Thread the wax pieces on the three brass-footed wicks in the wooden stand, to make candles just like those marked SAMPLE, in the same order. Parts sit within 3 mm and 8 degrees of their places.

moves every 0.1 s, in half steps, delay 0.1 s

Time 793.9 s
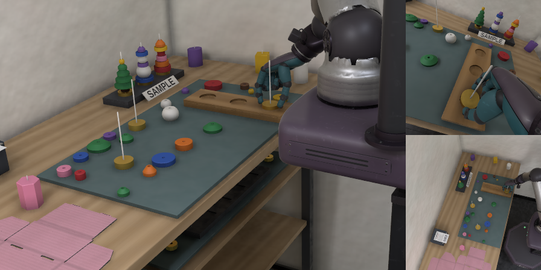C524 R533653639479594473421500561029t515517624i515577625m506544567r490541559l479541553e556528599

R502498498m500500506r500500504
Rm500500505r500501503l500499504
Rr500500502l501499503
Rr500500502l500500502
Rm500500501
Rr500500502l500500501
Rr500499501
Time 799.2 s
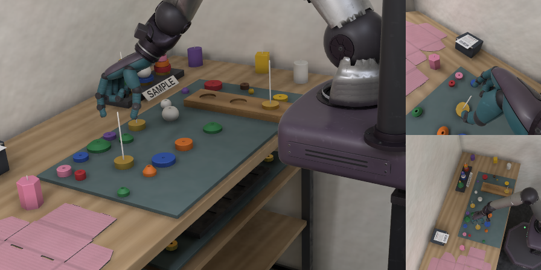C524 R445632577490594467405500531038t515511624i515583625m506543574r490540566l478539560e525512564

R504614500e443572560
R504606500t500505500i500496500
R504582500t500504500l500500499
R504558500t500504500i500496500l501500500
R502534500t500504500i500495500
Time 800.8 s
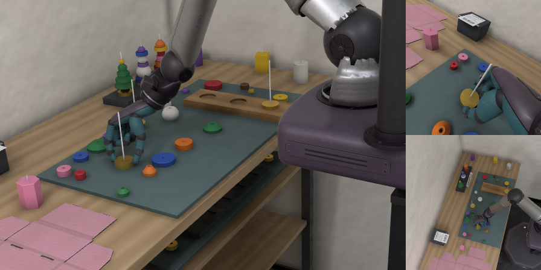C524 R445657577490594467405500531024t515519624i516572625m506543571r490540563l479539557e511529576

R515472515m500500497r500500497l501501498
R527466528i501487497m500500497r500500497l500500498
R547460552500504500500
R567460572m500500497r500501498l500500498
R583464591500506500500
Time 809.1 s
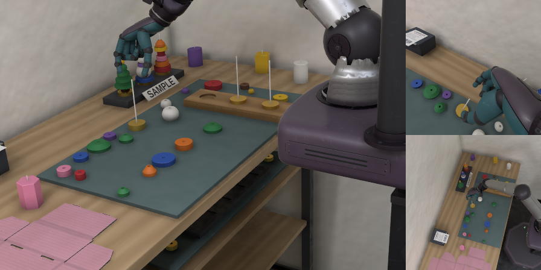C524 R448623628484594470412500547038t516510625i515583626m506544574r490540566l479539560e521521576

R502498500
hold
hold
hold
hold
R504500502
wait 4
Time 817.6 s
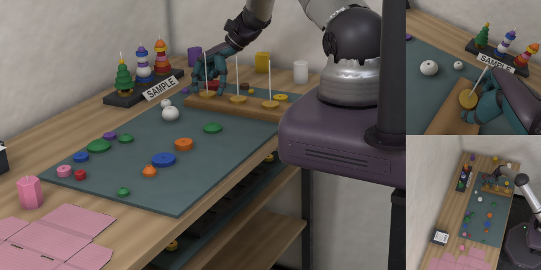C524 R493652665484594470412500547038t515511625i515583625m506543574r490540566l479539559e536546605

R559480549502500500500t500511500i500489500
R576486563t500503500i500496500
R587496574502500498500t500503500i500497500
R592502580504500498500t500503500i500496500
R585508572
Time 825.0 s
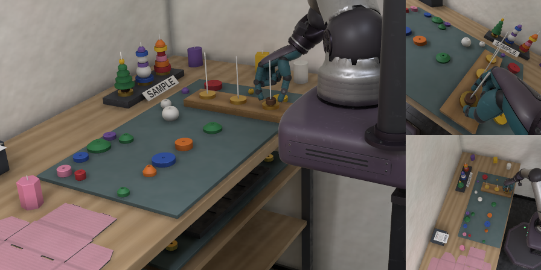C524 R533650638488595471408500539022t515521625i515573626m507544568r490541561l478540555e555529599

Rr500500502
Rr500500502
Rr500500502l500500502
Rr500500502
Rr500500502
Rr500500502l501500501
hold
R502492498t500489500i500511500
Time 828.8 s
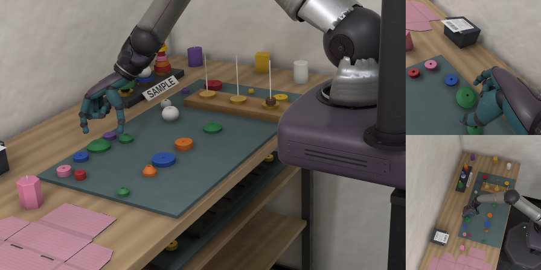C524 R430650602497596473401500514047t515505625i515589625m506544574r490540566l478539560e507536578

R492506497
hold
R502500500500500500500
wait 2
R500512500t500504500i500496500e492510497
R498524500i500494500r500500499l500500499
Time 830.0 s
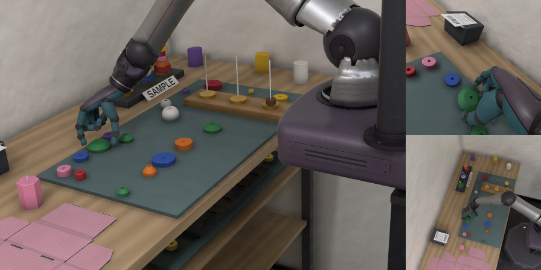C524 R427657601497596473401500514039t515510624i515583625m506544574r490540565l478539559e503542580

hold
hold
Rt500504500i500495500
hold
Rt500504500i500495500
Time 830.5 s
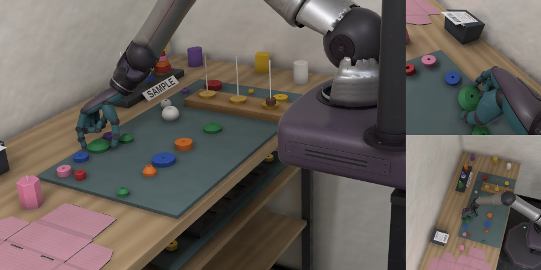C524 R427659601497596473401500514038t515510625i515582625m506544574r490540566l479539559e503543580

Rt500504500i500495500
Ri500495500
Rt500501500i500499500
Rt500505500i500496500m500500499r500500498l500501499
Rt500506500m501500497r500500497l500500497
Rt500507500i500494500
Rm500500497r500500497l500500497
Rt500507499i501494499m500500497r500500497
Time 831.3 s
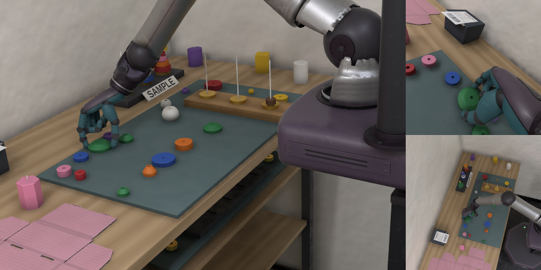C524 R427659601497596473401500514035t515511625i515578625m507544571r490540564l479539557e503543580

Rm500500497l500501498
Rm500500497r500501498
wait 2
Rm500500499r499501498l500501499
hold
R502500502
hold
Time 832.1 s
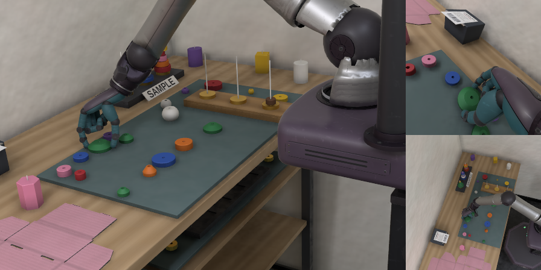C524 R427659601497596473401500514035t515511624i515578625m506544566r490542559l478541554e503543580

hold
R504492502
R506482501
R512466503
R521454506
R544436516
R569426526
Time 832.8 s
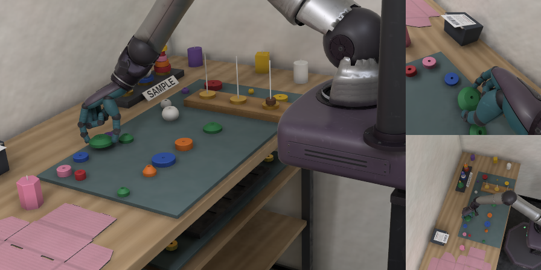C524 R429655602496596473401500514035t515512624i515578625m506544566r490542559l478541554e505540579

R592422534
R604428539e562434492
R610436540
R612444540
R616448541
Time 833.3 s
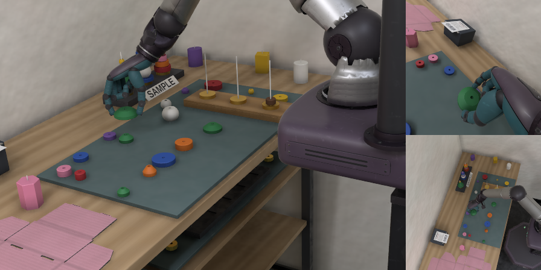C524 R446640608496596474401500514035t515512624i515578625m506544566r490542559l478541554e517526578

R618452541
R619456543
R618460541
R621462543
R621464543
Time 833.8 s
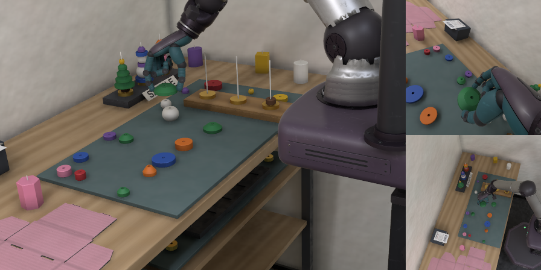C524 R471630617496596474401500514034t515512624i515578625m506544566r490542559l478541554e530517578

R621466543e544482500
R621468543e540486502
R621470543e539490504
R622474543
R623476545
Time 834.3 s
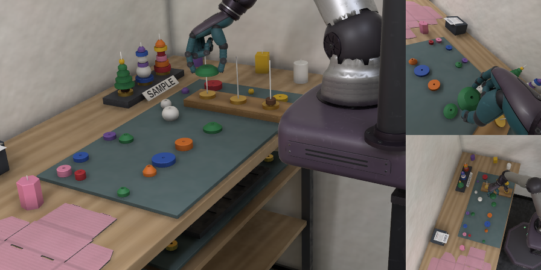C524 R496623626496596473401500514034t515512624i515578625m506544566r490542559l478541554e541513578

R622478543
R623482545
R620488541
R602496535
R579502527t501507500
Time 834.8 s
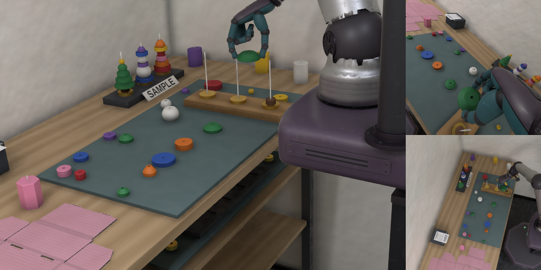C524 R522619635496596473401500514034t515512624i515578625m506544566r490542559l478541554e549513581

R550508517
R531512509
hold
hold
R502500498
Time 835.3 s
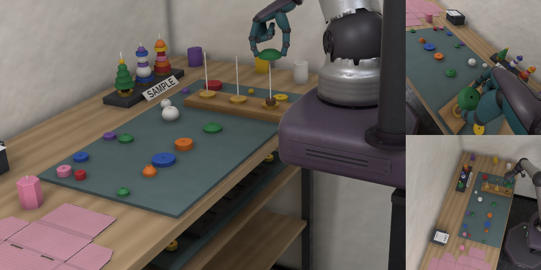C524 R533620639496596473401500514034t515512624i515578625m506544566r490542559l478541554e553516585

hold
hold
hold
hold
R500498496
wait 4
R500502496
R500506496
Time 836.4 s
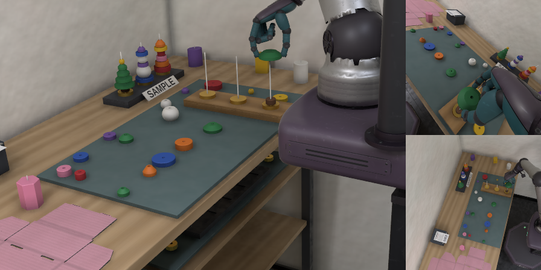C524 R533621639496596473401500514034t515512624i515578625m506544566r490542559l478541554e553516585

R500510496
R500512498
R500514498
R500518498
R502524498
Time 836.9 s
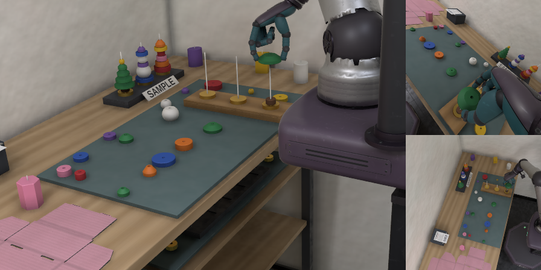C524 R532623638496596473401500514034t515512624i515578625m506544566r490542559l478541554e553517586

R502534498e492516519
R502554498
R500572498
R502586498
R502586498
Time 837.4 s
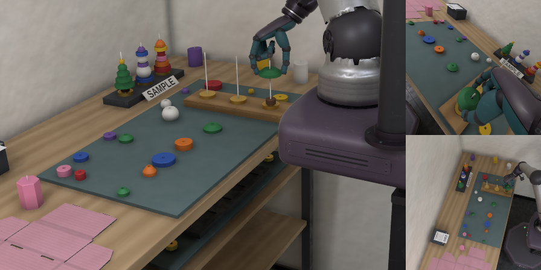C524 R532634638496596473401500513034t515512624i515578625m506544566r490542559l478541554e552521591

R502570498
R500550498
R500530498
R502520498t501505500i500495500
R502510498t500502500i500498500
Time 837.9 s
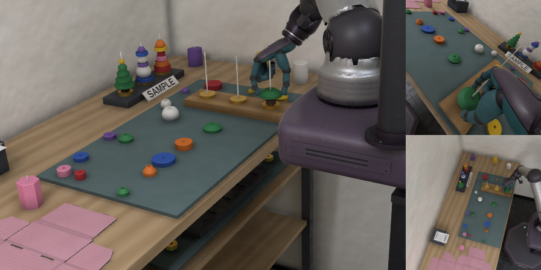C524 R532646638496596473401500514034t515512624i515578625m506544566r490542559l478541554e553528598

Rt500499500i500501500
Rt500497500i500503500
R500500498t500495500i500505500
Rt500492500i500509500m500500504r500499503l500500502
Rt500496500m500500506r500499505
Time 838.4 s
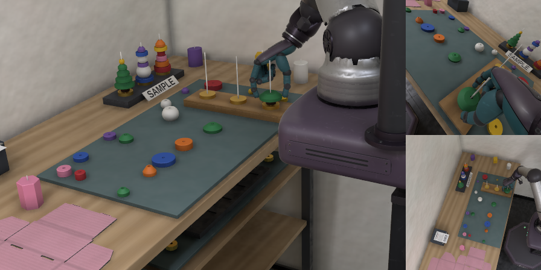C524 R533648638496596473401500514040t515508625i515582625m506544566r490542559l478541554e553529599

Rm500500506l501498503
Ri500501500m500500504r500500504l501498503
R502498496l501499503
Rr500500502
Rm500500501l500500502
hold
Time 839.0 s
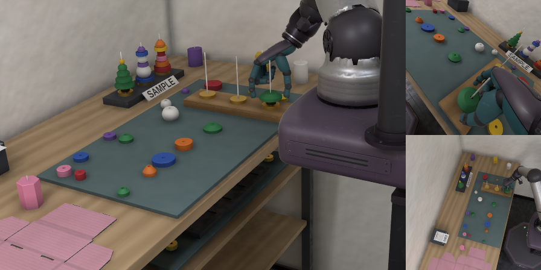C524 R532648638496596473401500514046t515505625i515588625m506544573r490540565l479539559e553529599

hold
R500486498
R500470498
R495446494502500500500
R487428489t500504500i500495500
R464418475504500500500e480444440
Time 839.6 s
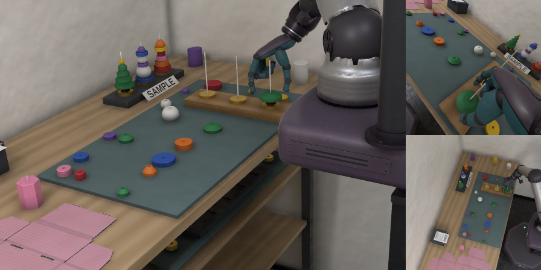C524 R532642638496596474401500514046t515505625i515588625m506544574r490540566l478539560e553527597

R440422461504500500500
R415450446506500499500i500498500
R402486439508500499500t500505500i501494500m500500497r500500498l501500498
R396524435508500499500t500501500i500498500m500499500r501500500l501500500
R400550437508500499500i500501500m500500501r500500501
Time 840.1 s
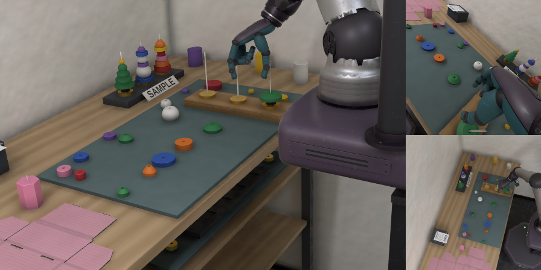C524 R517632630497597478401500514037t515511625i515581625m506544573r490540565l479539559e548516585

R406568440506500499500l500500501
R415576446506500499500
R434572458506500499500e464530523
R455560470e472530523
R476544482
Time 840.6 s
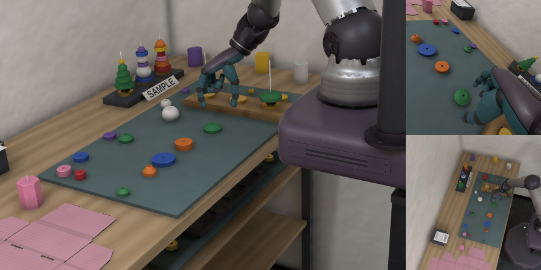C524 R498646619498598482401501514039t515510625i515583625m506544575r490540566l478539560e540519586

R489530491
R496516496
R498506498
hold
R502500498
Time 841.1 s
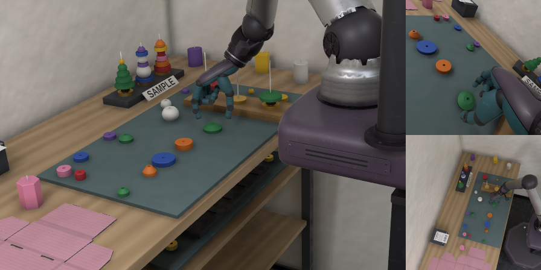C524 R496651618498598482401500514039t515510625i515583625m506544575r490540566l478539560e538523589

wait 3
R500512500t500504500i500496500
R496524500t500505500m500500499r500500499l500500499
R496534500t500504500i500497500m500500499r500500499l501500500
R498534500t500504500i500496500
R502528498t500499500i500499500m500500501r500500501
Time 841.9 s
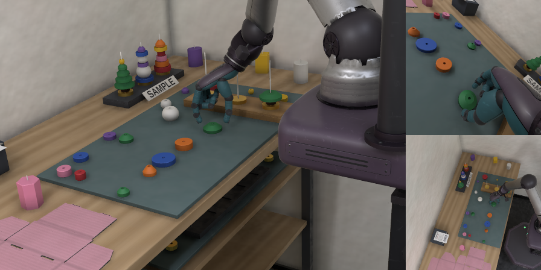C524 R495655618498598482401500514033t515514625i515579625m506544574r490540566l478539559e537525591

R502520498t499500500i500501500m500500501
Rt500499500i500502500
hold
hold
Rt500505500i500495500
hold
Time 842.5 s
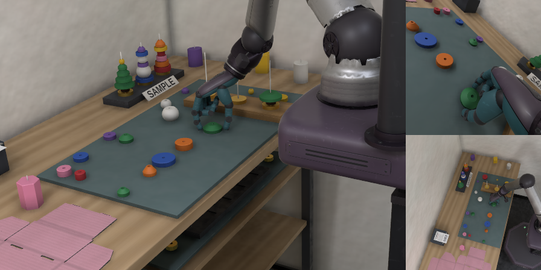C524 R495659618498598482401500514033t515514625i515579625m506544575r490540566l479539560e537528594

Ri500495500
Rt500505500i500495500
Rt500505500i500495500
Ri500495500
Rt500505499i500496499m500500499r500500499
Rt500507499i501494499m500500497r500500497l500500498
Rl500500497
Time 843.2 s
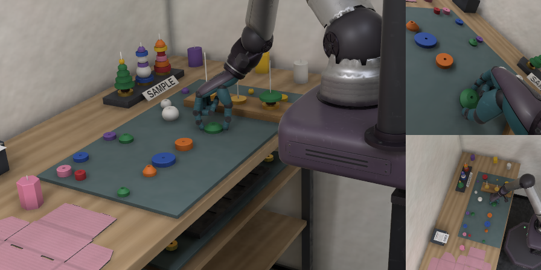C524 R495659618498598482401500514028t515516625i515574625m506544574r490540566l479539560e537528594

Rt500508499i501494499m500500497r500500497
Ri500494499m500500497r500500497l501500497
hold
Rm500500497r500500497l500501498
hold
Rm500500497r500501498l500501499
R502496498
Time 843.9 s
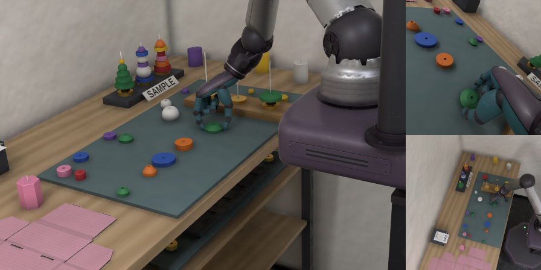C524 R495659618498598482401501514028t515516624i515573625m506544568r490540560l479540554e537528594

R502488498
R504476500
R506462501
R515442507
R525420514
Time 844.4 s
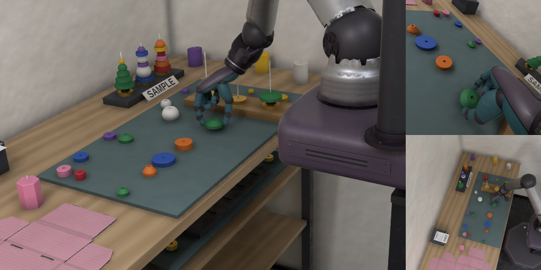C524 R496655618498598483401500514027t515516624i515573625m506544566r490541560l479540554e538526592

R542404522
R555400527
R567404534e528456453
R574412539
R580418543
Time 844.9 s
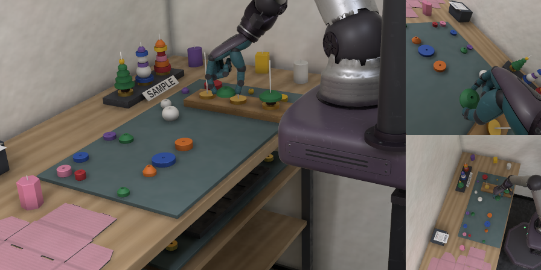C524 R506635624498598483401500514027t515516624i515573625m506544566r490541560l479540554e543515582

R584426544
R591434548
R595442551
R589456548
R574474539
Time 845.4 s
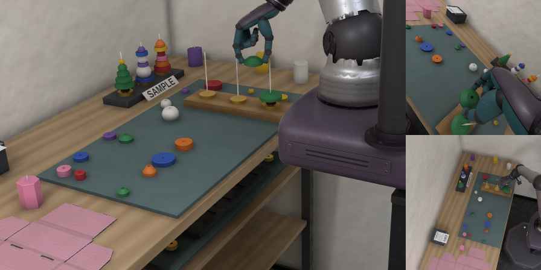C524 R524621634498598483401500514027t515516624i515573625m506544566r490541560l479540554e550511578

R553494525
R532508515
R517510506
hold
hold
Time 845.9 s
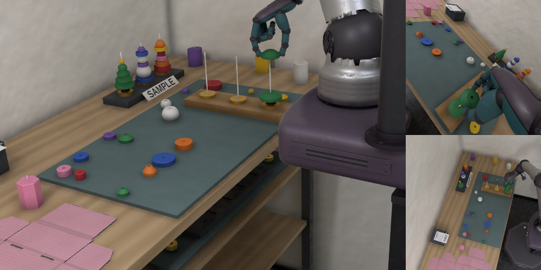C524 R533620638498598482401500514027t515516624i515573625m506544566r490541559l479540554e553513581

hold
R498504498
R496508498
R496512498
R500512498
R502514498
